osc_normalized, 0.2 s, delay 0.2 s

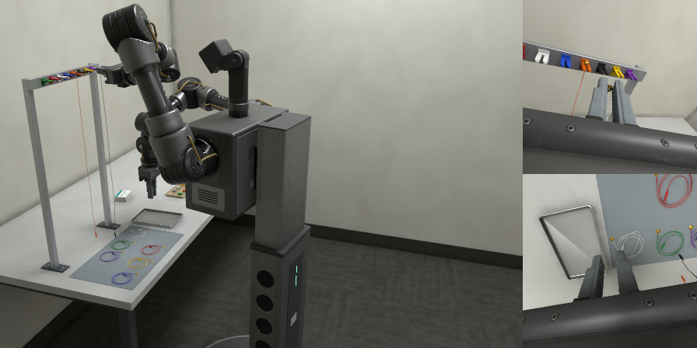R 484 -72 882, 0 0 -100, -28 96 0, 18. L 512 96 1385, 99 -10 -2, -10 -99 13, 9. Base. Camera -708 1257 1659, 44 -82 -37, -88 -48 2

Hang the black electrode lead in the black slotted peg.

[-0.001, 0.002, -0.004, 0.000, 0.000, 0.000, 0.68, 0.007, -0.010, 0.001, 0.000, 0.000, 0.000, 0.89, 0.000, 0.000, 0.000]
